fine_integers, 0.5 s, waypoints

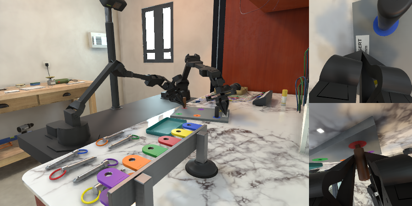R 298 81 41, 80 0 -60, 0 100 0, 19. L 538 78 24, 36 -13 -92, -93 2 -37, 0. Camera 835 -868 312, -60 76 -24, 79 62 -3
29845,8107,4140,-39,22164,40,1850,53843,7757,2377,-20154,21092,-5257,0

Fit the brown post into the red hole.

29829,8139,3651,-125,22104,-38,850,53849,7755,2386,-20158,21098,-5244,0
